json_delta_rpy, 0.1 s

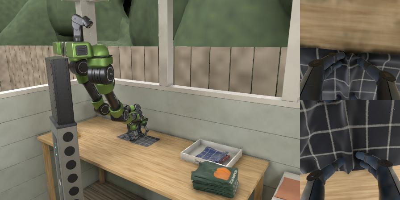R 469 207 817, 4 1 -100, 35 -94 0, 31, tips 0 -22 145, 12 22 146, -12 30 146. L 594 253 817, 3 1 -100, 35 -94 0, 32, tips 0 26 145, 12 -20 147, -12 -27 146. Base. Camera -393 -1578 1659, 49 84 -25, 86 -51 -2

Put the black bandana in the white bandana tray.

{"right": {"grip": 0.20, "thumb": {"thumb_x": 0.0, "thumb_y": 1.4, "thumb_z": 0.0}, "index": {"index_x": 0.0, "index_y": -0.9, "index_z": 0.0}}, "left": {"position": {"x": 0.0, "y": 0.0, "z": 1.0}, "grip": 0.20, "index": {"index_x": 0.0, "index_y": 1.5, "index_z": 0.1}}}
